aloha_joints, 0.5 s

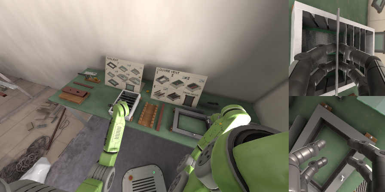R joints 56 -26 53 104 125 142 -117, 294 -510 139, 20 -30 -93, -98 -14 -17, 36, tips 18 -26 147, 18 26 147, -18 26 147, -18 -26 147. L joints -22 -14 41 86 132 91 -28, 588 89 95, 67 11 -74, 71 -39 59, 0, tips 18 8 146, 18 -7 146, -18 -7 146, -18 8 146. Torso joints 751. Base. Camera 109 -15 744, 64 -12 -76, -18 -98 0
[-0.377, -0.236, 0.720, 1.499, 2.310, 1.585, -0.490, 0.00, 0.018, 0.008, 0.146, 0.018, -0.007, 0.146, -0.018, -0.007, 0.146, -0.018, 0.008, 0.146, 0.973, -0.461, 0.928, 1.817, 2.181, 2.472, -2.050, 0.28, 0.018, -0.026, 0.147, 0.018, 0.026, 0.147, -0.018, 0.026, 0.147, -0.018, -0.026, 0.147, 0.751, 0.000, 0.000, 0.000]

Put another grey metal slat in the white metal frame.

[-0.362, -0.204, 0.691, 1.464, 2.370, 1.542, -0.488, 0.00, 0.018, -0.004, 0.140, 0.018, 0.012, 0.136, -0.018, 0.013, 0.137, -0.018, -0.012, 0.136, 0.974, -0.461, 0.928, 1.817, 2.181, 2.472, -2.050, 0.28, 0.018, -0.026, 0.147, 0.018, 0.026, 0.147, -0.018, 0.026, 0.147, -0.018, -0.026, 0.147, 0.751, 0.000, 0.000, 0.000]
